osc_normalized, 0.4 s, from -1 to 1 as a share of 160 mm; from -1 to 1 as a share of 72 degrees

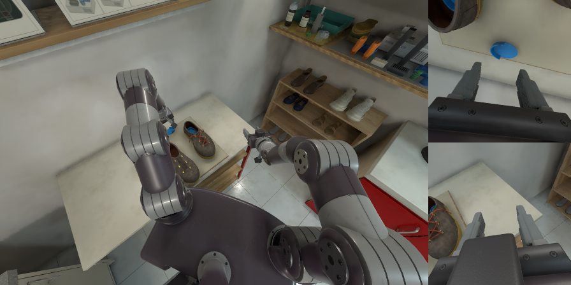R 512 11 1115, 76 46 -46, 52 -86 -1, 56. L 464 489 1029, 27 19 -94, -84 53 -14, 60. Base. Camera 8 26 1743, 50 18 -84, 34 -94 0

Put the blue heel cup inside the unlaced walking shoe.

[0.000, 0.000, 0.000, 0.000, 0.000, 0.000, -0.19, 0.047, 0.006, -0.079, -0.019, 0.030, -0.007, -0.24, 0.000, 0.000, 0.000]
